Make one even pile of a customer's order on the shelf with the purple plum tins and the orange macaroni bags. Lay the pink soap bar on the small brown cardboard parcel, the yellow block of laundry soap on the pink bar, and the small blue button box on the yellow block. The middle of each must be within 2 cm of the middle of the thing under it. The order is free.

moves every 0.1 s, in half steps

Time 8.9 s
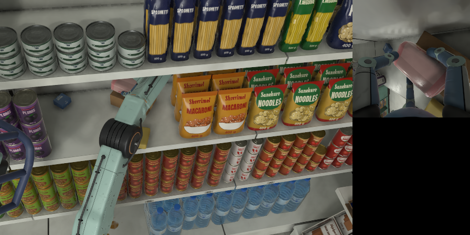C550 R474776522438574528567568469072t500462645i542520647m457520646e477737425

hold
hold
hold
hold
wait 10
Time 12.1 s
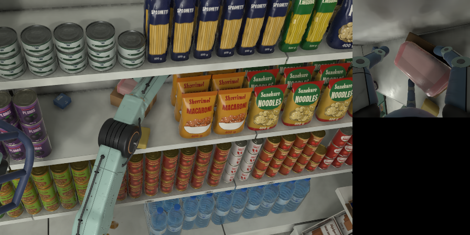C550 R478782524449581530572559463104t500441647i552530647m448530647e476737425

R515498493
R527494485
R531490481504496502500
R529484478511492504500
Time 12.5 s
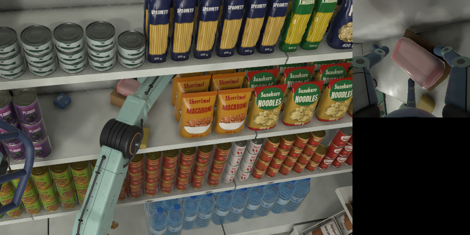C550 R483781522448580531572560465104t500441647i552530647m448530647e478736424

R522474476524490506500
R513468473533488508500t500501500
R508472464533496508500t500505500i495497500m505497500
R509480455526510506500i496498500m504498500
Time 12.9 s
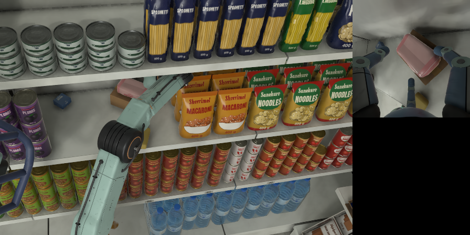C550 R486775517443571541571568481103t500441647i552530647m448530647e477727414

R507490447515524505500i496497500m504497500
R504502444504536505500i496497500m504497500
R503512442497544505500i496497500
R504518441494548505500t500501500m503498500
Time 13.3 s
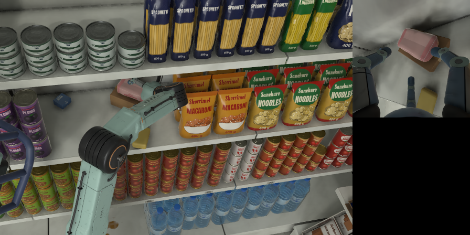C550 R488775504454563562561573470091t500445647i546526647m454526647e467714397

R503520442492550507500t500503500
R501522443492550509500i499500500
R501526446494550511500i495498500m505498500
R503528448494550511500t500500499i499500500m501500500
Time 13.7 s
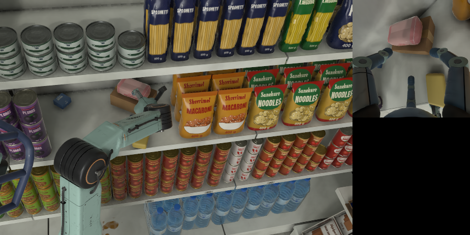C550 R489779492475564573540575448086t500448647i544525647m456525647e456707382

R502528453495546512500t500501500
R500524460496538511500i502501500m498501500
R501520470498530507500
R500514482500518506500
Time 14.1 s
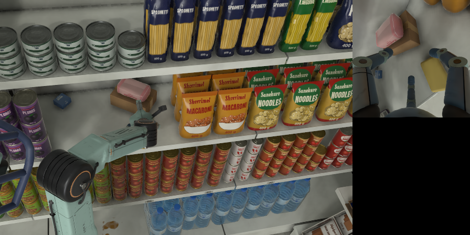C550 R490785483492564576516577438085t500449647i544525647m456525647e450705372

R501508492500510503500
hold
hold
R501504492500506503500
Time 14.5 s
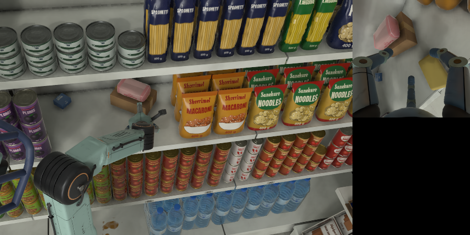C550 R490786482495564577512577437086t500449647i544526647m456525647e449705371

R501510480500514506500
R503520473501522507500
R505530472501524507500
R504536483500518506500
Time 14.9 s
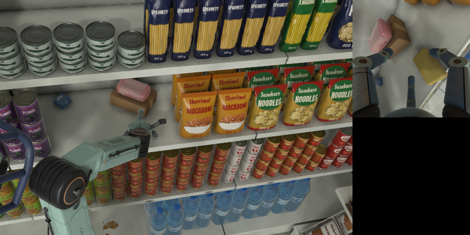C550 R491789477502563577501577437086t500449647i544526647m456525647e447705367

R502538496
R501534502
R501524504t500506500i495497500m505497500
R500514503t500512500i490494500m510494500
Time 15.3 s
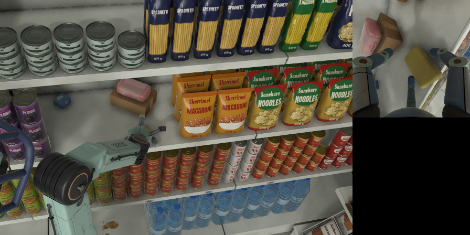C550 R492797476505564577496577436084t500450647i543525647m457525647e449705371

R500508500t500512500i490494500m510494500
R500504500t500512500i490494500m510494500
Rt500513500i489494500m511494500
R500502500t500503500i498499500m502499500
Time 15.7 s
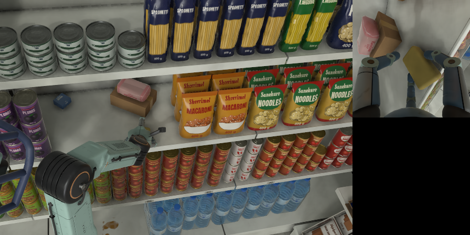C550 R492798476505564577496577436058t500466647i534519647m466519647e449705371

Rt500501499i494498498m505498498
Rt500502498i490496497m510496497
Rt500506497i486494496m514494496
Ri487494496m513494496
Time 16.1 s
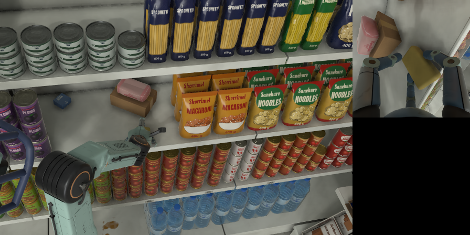C550 R492799476505564577496577436054t500470645i533517647m467517647e449705372

hold
hold
hold
R500486497
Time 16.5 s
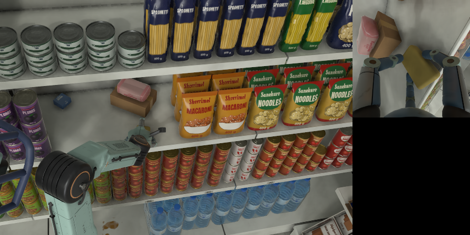C550 R492799476505564577496577436051t500473644i533515646m467515646e449705372

R499472496
R496460501500492500500
R495452512499482498500
R494446526499468498500
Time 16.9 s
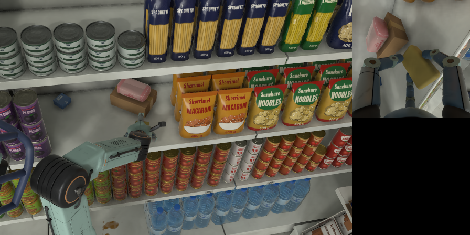C550 R491790477500564577501577436050t500473644i533515646m467515646e448705369

R490442538499454498500
R490444543499448498500
R489450546498448501500
R491454550500446503500
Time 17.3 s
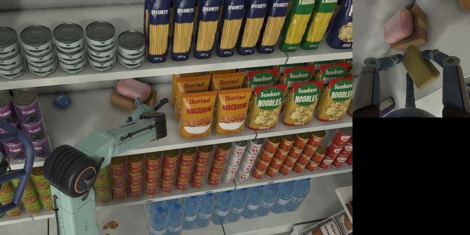C550 R488778486473565571524576440050t500473644i533515646m467515646e454706378

R492460555503444503500
R491466560504446505500
R492472562505448506500
R492480562504452507500
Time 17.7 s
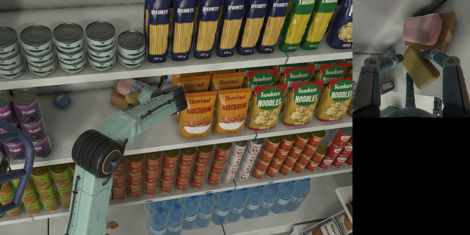C550 R485770499445563555545577455050t500473644i533515646m467515646e468713396

R492486565502456509500
R492492562502464506500
R493494556504468505500
R494496548503476503500
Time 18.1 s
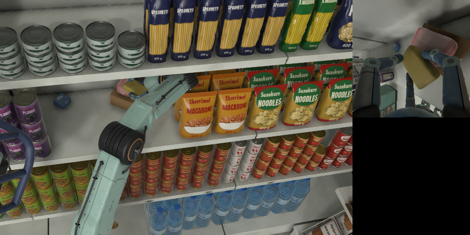C550 R483768511429561536553580470050t500473644i533515646m467515646e480729415

R494498539501482502500
R494498529501488502500
R494500518503494500500
hold
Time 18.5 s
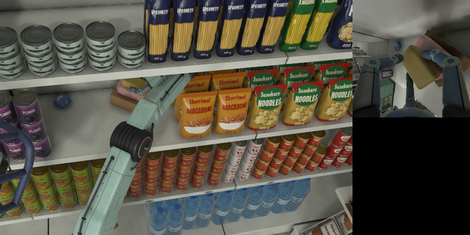C550 R482769518426560528556580476050t500473644i533515646m467515646e485740425

R500498500500500500500
R501498502
hold
hold
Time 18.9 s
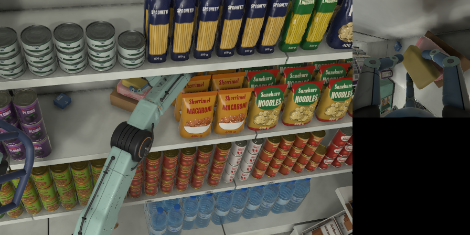C550 R482768518426561528556580476050t500473644i533515646m467515646e485741425

hold
hold
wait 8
R498500504500496500500
R497502508499494498500
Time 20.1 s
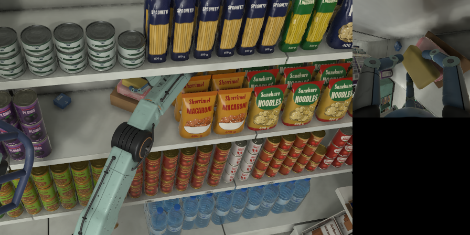C550 R481769519425561527556579477050t500473644i533515646m467515646e486742426

R496504514499492496500
R495506515499490493500
R493508514501492492500
R495510512502494493500
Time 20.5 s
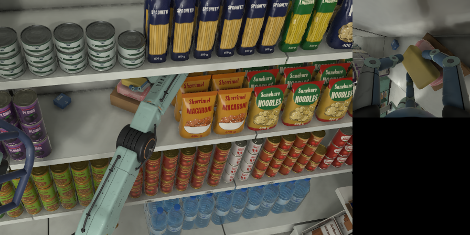C550 R480770522427565522562576481050t500473644i533515646m467515646e488753432

R495512507500496494500
R498518507
R498514504
R498510501
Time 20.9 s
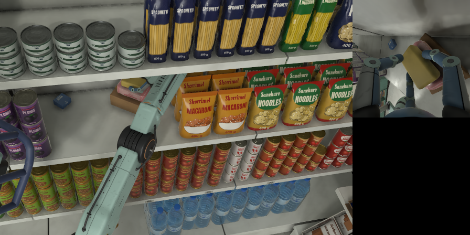C550 R480774523428566521564575481050t500473644i533515646m467515646e489757435

R500506500
R499506498i488497497m512497497
Rt500495501i493500498m507500498
R500498500t500486502i502505500m498505500
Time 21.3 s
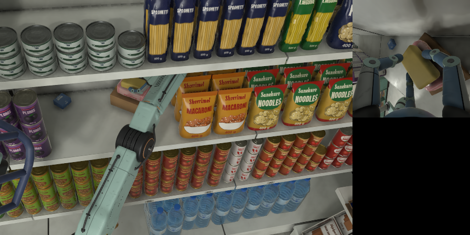C550 R480775523428566521564575481053t500470644i534515646m467515646e488754434

Rt500480503i508509501m491509501
R500498500t500484502i509509501m491509501
R500498500m493507501
Ri503503500m497503500
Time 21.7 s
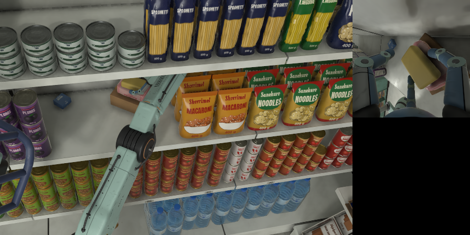C550 R480774523428566521564575481079t500452647i542523647m458523647e488755434

hold
hold
R503496500
R509494498
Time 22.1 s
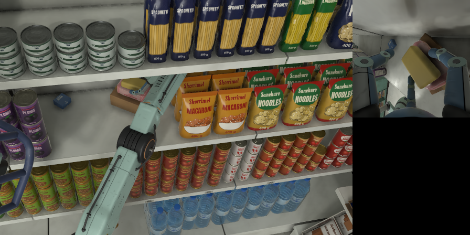C550 R480773523428566521564575481081t500452647i542524647m458524647e489757434

R523496490
R531492484
R520484486507496505500
R499474493513492510500
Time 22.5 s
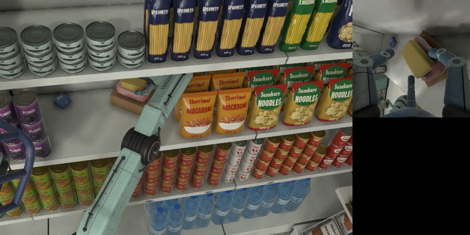C550 R484770520426564522562577485081t500452647i542524647m458524647e492758434

R473466497520488514500
R452466502523486517500t500501500i499499500m501499500
R429478503516490515500t500500499
R415496505508496509500
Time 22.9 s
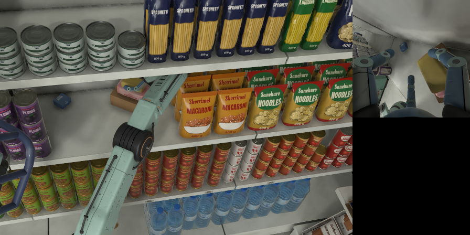C550 R472765521418552524554584501080t500452646i542524647m458524647e486747430

R405508500502502506500
R402518497498506504500t500501501i499499500m502499500
R403526494497510503500t500501501i499500500m501500500
R403532494494514500500
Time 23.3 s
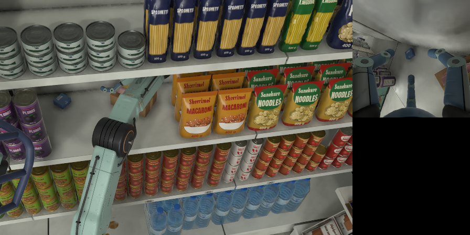C550 R450769521418550528551586497079t500453647i541524647m459523647e472733423

R404534493493516498500
R406536491493516501500
R408540492493518501500
R408544492493520501500
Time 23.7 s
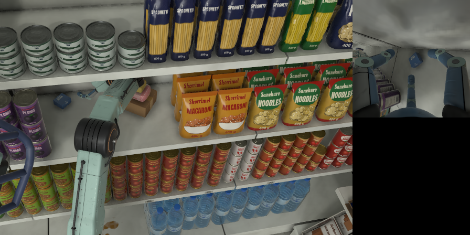C550 R429778519422551536549586485078t500453647i541524647m459524647e461724415

R417542489494518500500
R431538491494516500500
R449530493496512501500
R466522497497508500500
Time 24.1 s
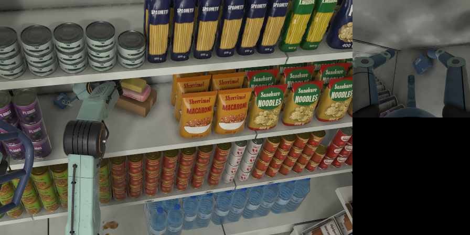C550 R415786518426552542547585477078t500453647i541524647m459524647e454721411

R483512499
hold
hold
hold
R486512499498506501500t500498500i502501500m498501500
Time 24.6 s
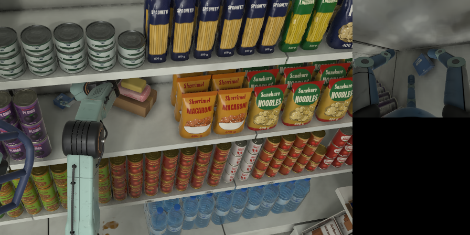C550 R414787518426552543547585476078t500453647i541524647m459524647e453720411

R473524497497512503500
R473534497497510500500
R482538500499506498500
R489538502
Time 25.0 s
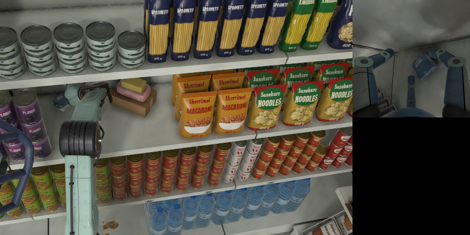C550 R409794517429553547545585472082t500451647i542525647m458525647e451721411

R494530502t500506500i495497500m505497500
R498518501t500512500i490494500m510494500
Rt500512500i490494500m510494500
R500502500t500513500i489494500m510494500
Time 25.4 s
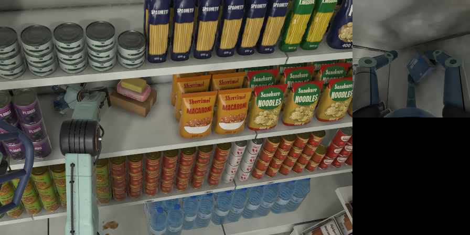C550 R408798518429553547545585471064t500461647i535520647m465520647e451722412

R500504500t500513500i489493500m511494500
Rt500503499i498499499m502499499
Rt500500499i494498498m505498498
Rt500502498i490496496m510496497
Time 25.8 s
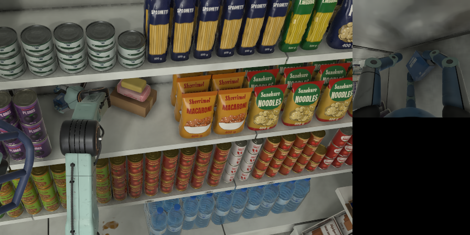C550 R408799518429553547545585471053t500469646i532517647m468517647e451722413

Rt500506497i486494495m513494496
Rm513495496
Rt500503499
Ri488497497
